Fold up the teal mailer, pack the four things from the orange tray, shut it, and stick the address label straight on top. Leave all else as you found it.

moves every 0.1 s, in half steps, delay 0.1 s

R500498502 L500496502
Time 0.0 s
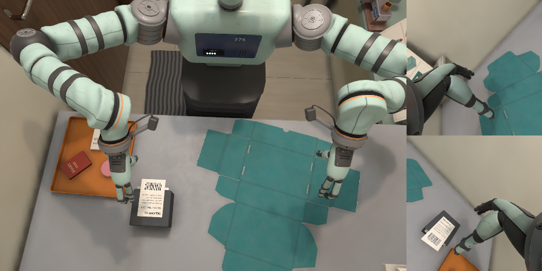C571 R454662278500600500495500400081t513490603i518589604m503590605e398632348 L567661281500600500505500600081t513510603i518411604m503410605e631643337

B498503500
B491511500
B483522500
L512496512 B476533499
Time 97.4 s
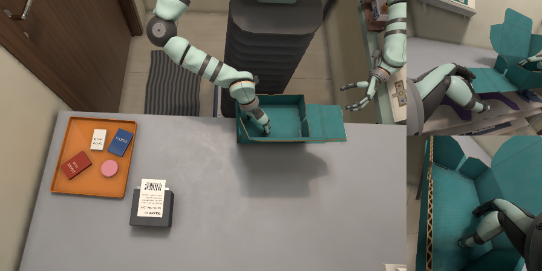C571 R544730339499600500570501428063t512501605i517576605m503578605e466663387 L627725364415552491494508600064t513499604i517423605m504422605e668679457

Ri500497501 L498558500
Ri500498500 L496568499
Ri500499500 L490562498502498500500
Rm501494503 L472552499i496501501
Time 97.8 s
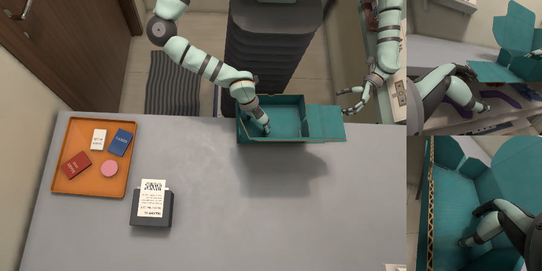C571 R544729340498600500570501428063t512501605i517574606m503580606e466663387 L627736364414550488493511599066t513499604i530418604m504422605e660685456

Ri501502500 L450536493i488505502
R500502488502500500500i501503500m503493502 L504494487504502499500i484512503
Li481520505
R499504494m502501501 L505498493i488515502
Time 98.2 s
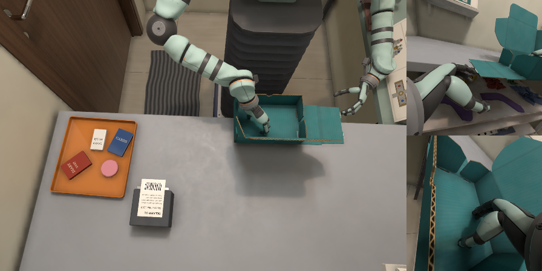C571 R544729339499600498570499428059t512501605i518577606m505570607e465664387 L627737363414549487492512599064t513499604i518422605m504422605e658687456

Rm501505501 Li499502500
Rm500507501 Li502497500
R495506505m500509501 Li503496500
R495514505506500503500m500509500 Li502497500
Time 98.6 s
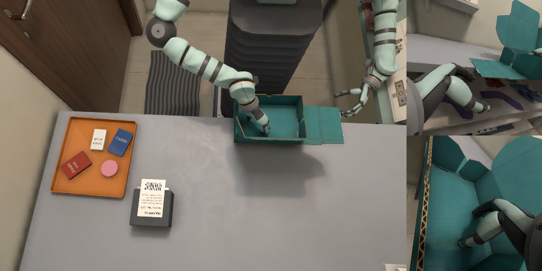C571 R544729339499600499570500428060t512501605i518577606m505572606e465664387 L627737364414550488492511599063t513499604i517424606m504422605e659686456

R493520505510500504500m499509500 L492498499
R493526507511500506500m499509501 L476500498500500500500
R493530507i500499500m499509501 L462502497502502500500
R493530505509500506500i500498500 L457508493504504499500
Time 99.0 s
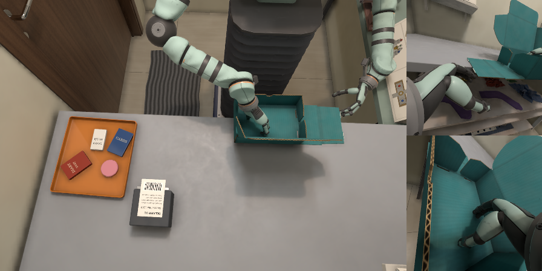C571 R544730340498600501570502428064t512501605i517580605m504575604e466663387 L623737364414550488493510599064t513499604i518422606m504422605e659686456

Rm499508502 L462506487505504497500
Ri501495500 L474494485503506496500
Ri501494501 L486476487501506496500
Rm499508503 L495462491497506493500
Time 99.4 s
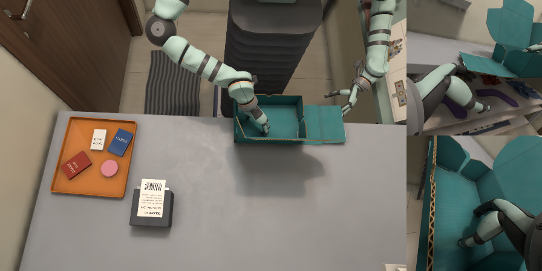C571 R543730340499600501570502428065t512501605i517581604m504576604e465663387 L616736362415552493497509600064t513499604i518422606m504422605e660686454

Ri501493501 L497450491488510490500
Rm499509503 L494442487478516486500
Ri501492501 L489442482473522481500
Rm499510503 L485450479471528479500i500500499
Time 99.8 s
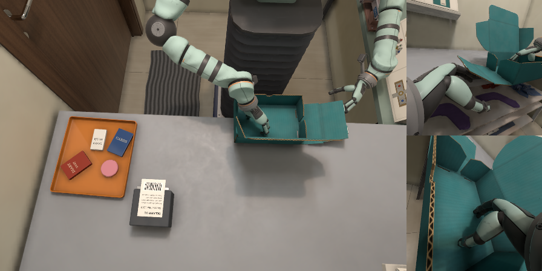C571 R544730340499600501570501428064t512501605i517580605m504576604e465663387 L615724361421561494510523597064t513499604i518423606m504422605e665683453

Ri502491502 L486458477473530479500
Rm499511504 L484464477473530481500
L481468479473532481500
Ri502491501m499512503 L479470478473532481500i500498500
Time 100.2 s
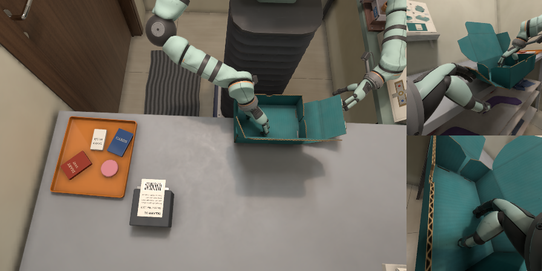C571 R544730340499600501570501428063t512501605i518578606m504576605e465663387 L612716357430571497537539584063t513499604i518424605m504422605e668682445

Ri501492500 L477472478474534483500
Ri500492500m499513503 L477474478476534484500
L475476478477534482500
Rm499514502 L473478479477536482500
